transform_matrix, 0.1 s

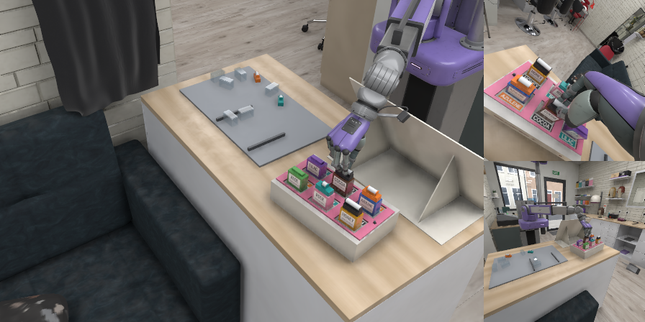R 690 339 1031, -1 0 -100, 99 14 -1, 6, tips 15 37 121, 24 58 122, 7 58 123, -7 29 64, -17 31 57. Base. Camera 1454 959 1869, -44 -61 -65, -82 58 1
matrix: -0.143 0.990 -0.007 0.690 0.990 0.143 -0.004 0.339 -0.003 -0.008 -1.000 1.031; gripper: 0.006; thumb: 0.015 0.037 0.121; index: 0.024 0.058 0.122; middle: 0.007 0.058 0.123; ring: -0.007 0.029 0.064; little: -0.017 0.031 0.057
base: 0.000 0.000 0.000

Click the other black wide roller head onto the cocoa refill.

matrix: -0.143 0.990 -0.007 0.690 0.990 0.143 -0.004 0.340 -0.003 -0.008 -1.000 1.027; gripper: 0.000; thumb: 0.019 0.064 0.108; index: 0.022 0.045 0.118; middle: 0.005 0.043 0.115; ring: -0.008 0.029 0.064; little: -0.016 0.031 0.057
